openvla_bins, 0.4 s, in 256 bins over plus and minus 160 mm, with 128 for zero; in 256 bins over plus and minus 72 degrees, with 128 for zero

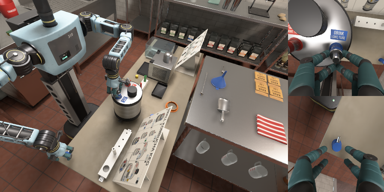R -436 323 786, -7 62 78, 100 -1 9, 42, tips 19 -29 131, 19 29 131, -19 29 131, -19 -29 131. L -170 -21 858, -7 62 78, -31 73 -61, 22, tips 19 19 130, 19 -19 131, -19 -6 126, -19 5 126. Base. Camera 1682, 7 -63 -78

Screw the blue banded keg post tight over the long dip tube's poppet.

128 128 128 128 128 128 96 128 128 128 128 128 128 128 128 128 128 128 128 138 123 133 122 183 197 17 128 130 129 128 125 130 128 126 130 128 131 130 128 128 128
